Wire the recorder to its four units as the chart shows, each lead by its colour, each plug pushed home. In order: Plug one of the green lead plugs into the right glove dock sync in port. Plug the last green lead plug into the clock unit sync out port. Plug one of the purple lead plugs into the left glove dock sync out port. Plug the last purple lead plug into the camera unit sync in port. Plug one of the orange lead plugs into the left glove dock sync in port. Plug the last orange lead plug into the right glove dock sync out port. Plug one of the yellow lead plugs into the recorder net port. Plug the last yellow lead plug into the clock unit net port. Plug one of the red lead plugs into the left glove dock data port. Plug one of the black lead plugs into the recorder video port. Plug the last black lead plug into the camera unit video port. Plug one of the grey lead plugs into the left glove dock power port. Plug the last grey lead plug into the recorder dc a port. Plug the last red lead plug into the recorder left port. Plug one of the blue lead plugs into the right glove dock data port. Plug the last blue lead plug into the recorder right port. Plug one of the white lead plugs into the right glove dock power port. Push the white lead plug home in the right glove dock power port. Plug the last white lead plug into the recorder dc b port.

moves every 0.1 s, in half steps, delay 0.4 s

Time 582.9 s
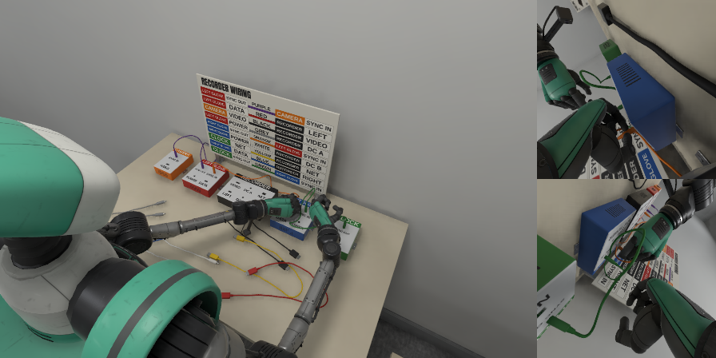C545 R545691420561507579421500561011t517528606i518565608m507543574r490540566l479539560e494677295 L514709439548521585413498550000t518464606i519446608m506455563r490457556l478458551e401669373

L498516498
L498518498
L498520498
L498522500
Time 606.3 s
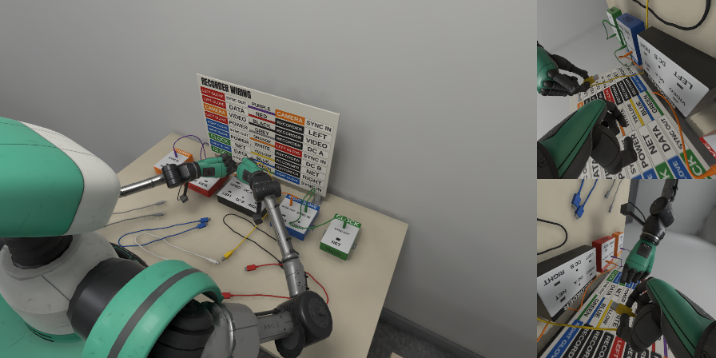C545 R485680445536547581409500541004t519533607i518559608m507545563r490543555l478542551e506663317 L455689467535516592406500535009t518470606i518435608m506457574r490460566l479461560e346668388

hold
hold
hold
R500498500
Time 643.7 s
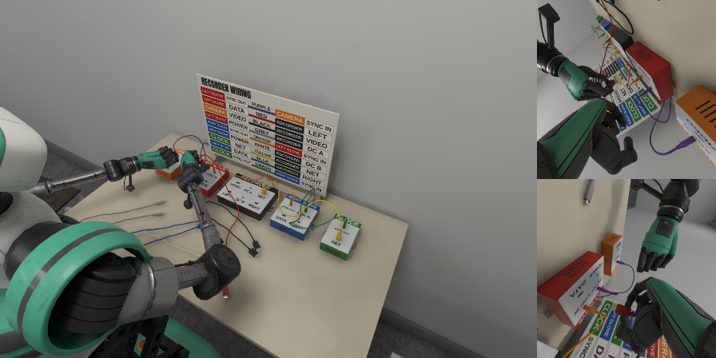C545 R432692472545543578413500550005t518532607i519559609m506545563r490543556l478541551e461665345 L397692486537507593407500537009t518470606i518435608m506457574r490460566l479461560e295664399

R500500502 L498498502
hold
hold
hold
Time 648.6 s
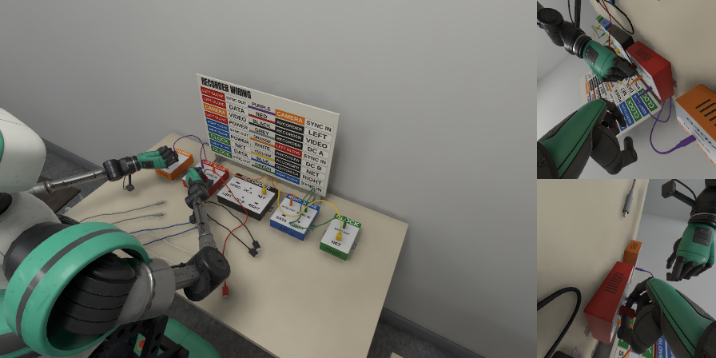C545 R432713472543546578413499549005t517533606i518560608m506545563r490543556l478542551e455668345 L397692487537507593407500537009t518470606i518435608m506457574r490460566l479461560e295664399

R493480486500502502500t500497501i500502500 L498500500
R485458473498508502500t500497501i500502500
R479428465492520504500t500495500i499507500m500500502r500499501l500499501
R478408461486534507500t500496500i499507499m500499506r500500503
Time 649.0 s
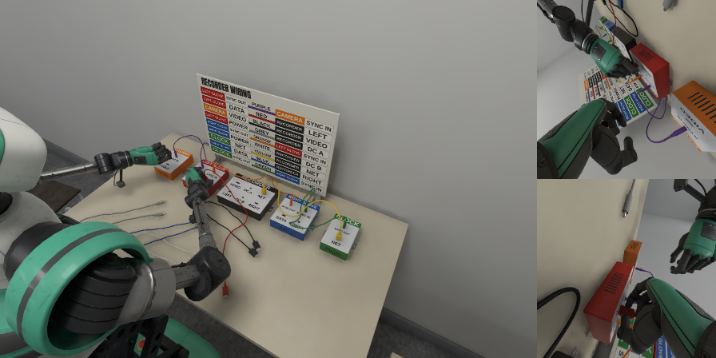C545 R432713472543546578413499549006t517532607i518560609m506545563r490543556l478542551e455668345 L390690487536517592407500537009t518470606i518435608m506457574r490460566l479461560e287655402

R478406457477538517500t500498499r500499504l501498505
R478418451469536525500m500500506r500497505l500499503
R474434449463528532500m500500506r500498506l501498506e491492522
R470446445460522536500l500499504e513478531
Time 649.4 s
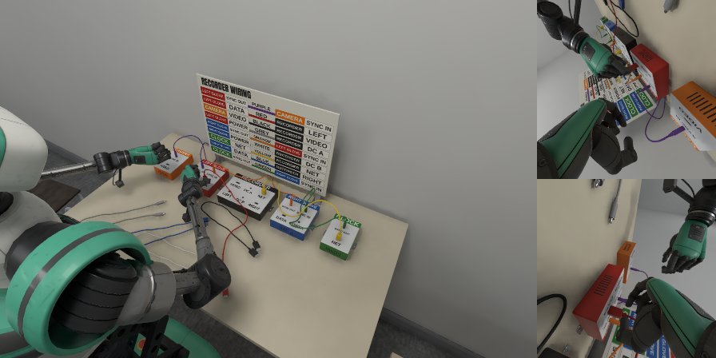C545 R429703466548550572417499556013t517527607i518565609m506545564r490543557l478542551e453673340 L390690487536518592407500537009t518470606i518435608m506457574r490460566l479461560e287655403

R470452445462518536500l501499504e527470531
R474458449466516535500m500500501r500500502l500500502e527468529
R483474469479510523500e517478519
R493490488490506510500e508490510
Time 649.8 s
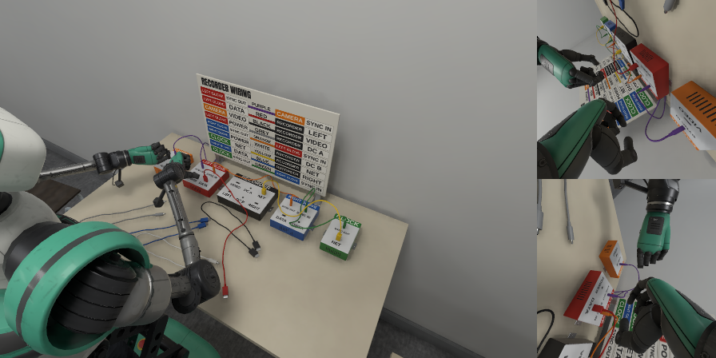C545 R423688455550572547432499574015t517526607i517569608m506544572r490540563l479539556e451672342 L389690487536517592407500537009t518470606i518435608m506457574r490460566l479461560e287655403

hold
hold
hold
B500492500
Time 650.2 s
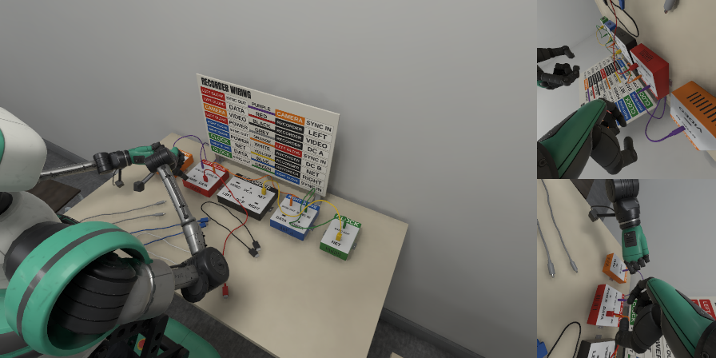C545 R418682446538588529440499580015t517526606i517569608m506544574r490540566l479539559e454668346 L390690487536517592407500537009t518470606i518435608m506457574r490460566l479461560e287655403

B501479501
B502464502
B502454503
B502446503
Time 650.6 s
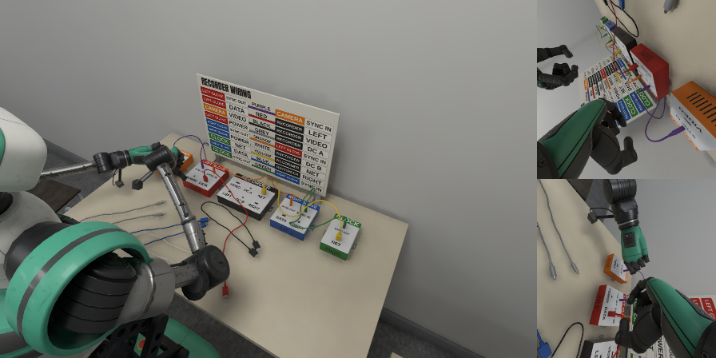C545 R418682446538588528440500580015t517526606i517569608m506544574r490540566l479539559e455668346 L390690487536517592407500537009t518470606i518435608m506457574r490460566l479461560e288655402

B502445503
B502448502
B502457502
B501469502
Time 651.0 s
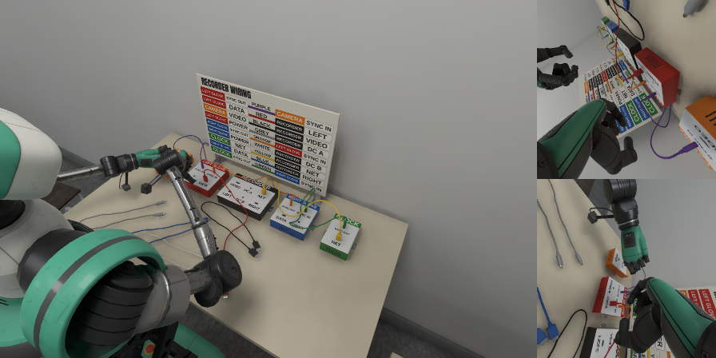C545 R431682440538588528440500580015t517526606i517569608m506544574r490540566l479539559e471668338 L402690480536518592407500536009t518470606i518435608m506457574r490460566l479461560e303655393

B501484501
hold
hold
hold
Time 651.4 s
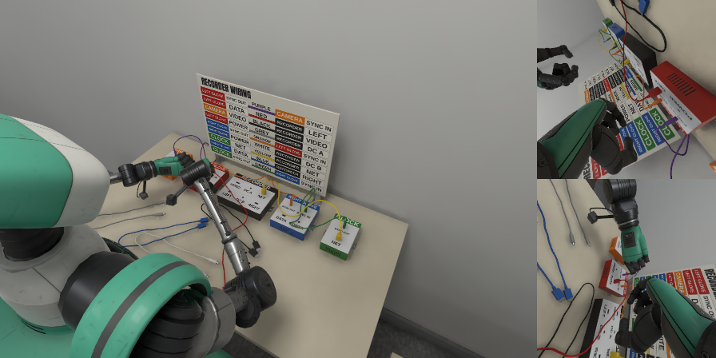C545 R449682430537588529439500579015t517526606i517569608m506544574r490540566l479539559e486668331 L419690471535517592407500536009t518470606i518435608m506457574r490460566l479461560e318655385

hold
hold
R547500474e543496472 L529498475478490507500t499505500i499496500
R588500452 L552498452455480512500t499507501i499494500
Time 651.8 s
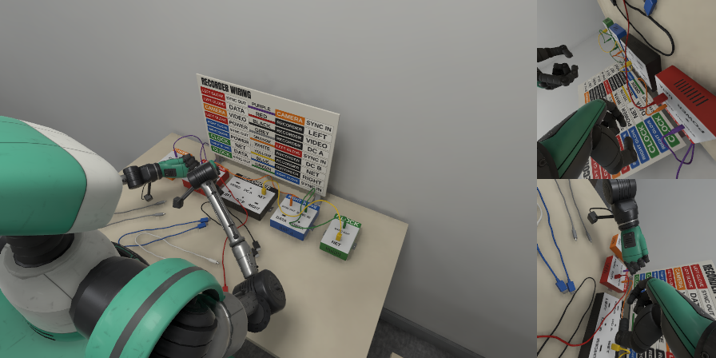C545 R450682430537588528439500579015t517526606i517569608m506544574r490540566l479539559e488668330 L421690470535517592406500535009t518470606i518435608m506457574r490460566l479461560e320655384

R615500437 L567496437443474516500
R617502435 L569498433441474513500t500503500
R617502437 L569498435439474511500
R615500439 L567500437438476507500
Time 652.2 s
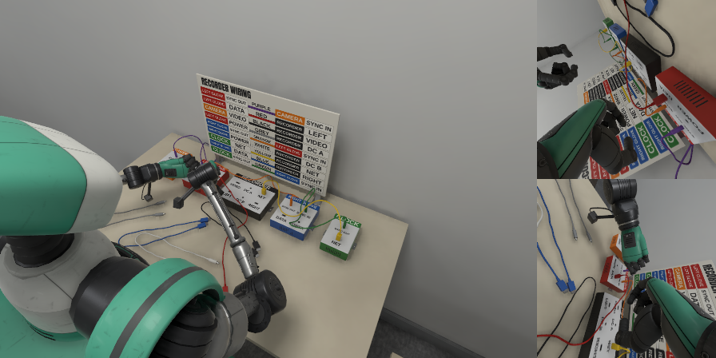C545 R456682427538588528439500579015t517526606i517569608m506544574r490540566l479539559e495667324 L424690468530527591405501531012t517473606i517433608m506457574r490460566l479461560e321655385

R613500439 L565498437440476505500
R613500439 L565500437440476503500
R603500442 L565500437440474501500
R588500452 L565500439440474497500
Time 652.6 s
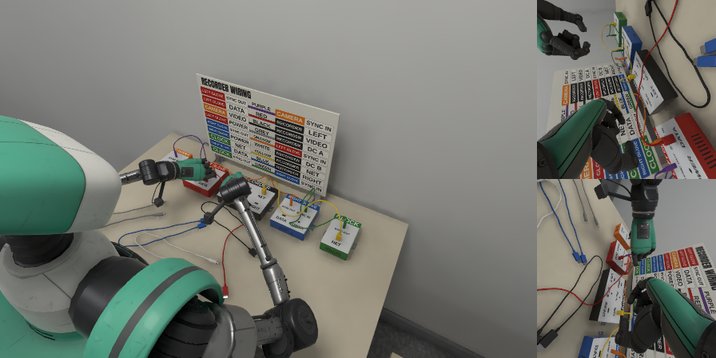C545 R478682413537588529439500579015t517526606i517569608m506544574r490540566l479539559e508665306 L437692454510564576401501513019t517477607i517429608m506457574r490460566l479461560e333660390

R553500472 L565502439440474493500
L565504441440474491500
R500500500 L563510441440474489500
L563514441443474485500
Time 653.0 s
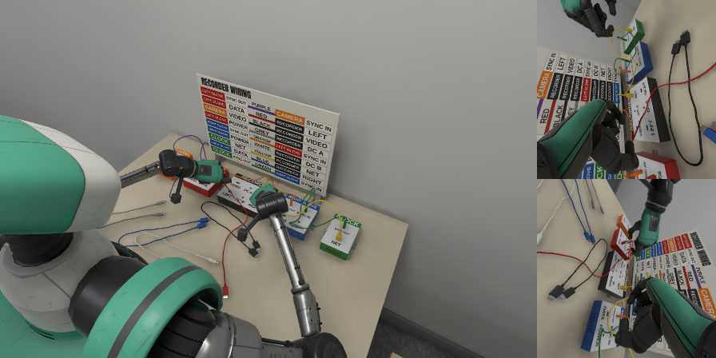C545 R500682401537588529439500579015t517526606i517569608m506544574r490540566l479539559e518658289 L449693440498590543400500495019t517477607i517429608m506457574r490460566l479461560e351665393

L565522439443474481500
L563534439445476480500
L556562444451478480500
L548588452459480482500e514524463
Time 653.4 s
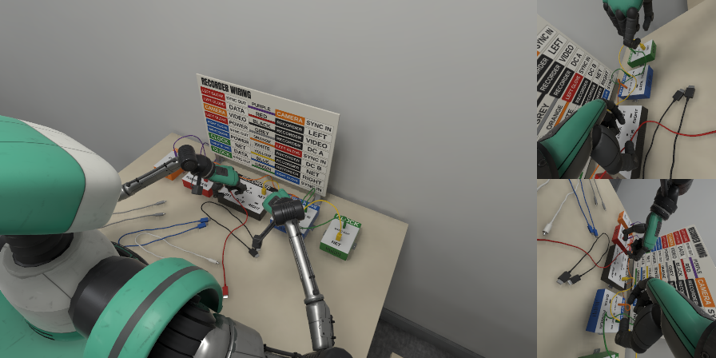C545 R504682399537588529439500579015t517526606i517569608m506544574r490540566l479539559e519657287 L463695425499600502403500477019t517477607i517429608m506457574r490460566l479461560e366669391

L534600465471486487500e503516476
L521592481484492491500e496504494
L508558492494496496500e494500502
L502522500e494498504
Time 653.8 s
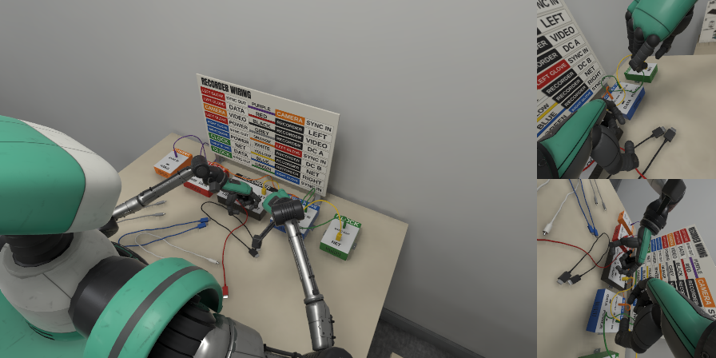C545 R504682399537588528439500579015t517526606i517569608m506544574r490540566l479539559e519657287 L475704412514593466408500461019t517477607i517429608m506457574r490460566l479461560e372674382

L498504502500498498500
hold
hold
L505518482
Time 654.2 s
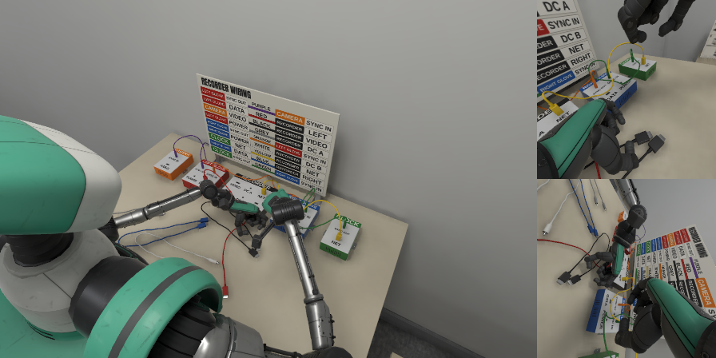C545 R504682399537588528439500579015t517526606i517569608m506544574r490540566l479539559e519657287 L480719408521588456410499456019t517477607i517429608m506457574r490460566l479461560e372675382

L511538466502502500500
L512544462e502504490
L507534476e498496504
L502526490e498496506
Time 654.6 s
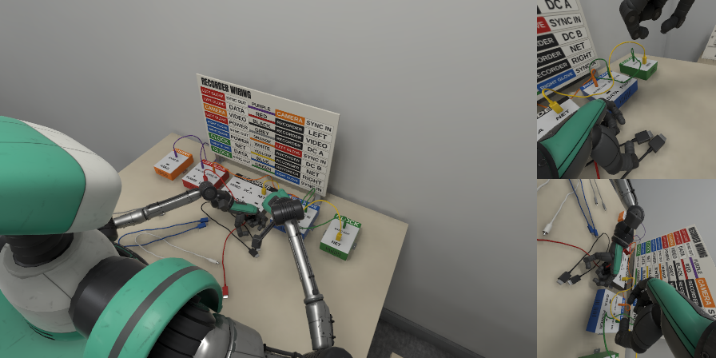C545 R504682399537588528439500579015t517526606i517569608m506544574r490540566l479539559e519657287 L479719408522587456411500455019t517477607i517429608m506457574r490460566l479461560e372675382

L500520496
L500510500
hold
hold
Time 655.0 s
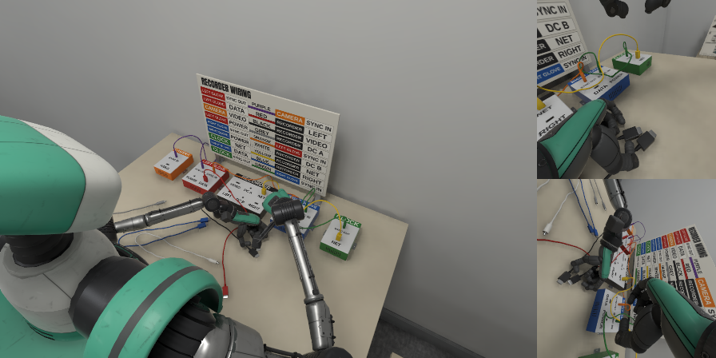C545 R504682399537588528439500579015t517526606i517569608m506544574r490540566l479539559e519657287 L481726402521588457410500456019t517477607i517429608m506457574r490460566l479461560e372676380

L500504498
Lt499498501i500503500
Lt500495500i501505500
L500502498
Li501505500
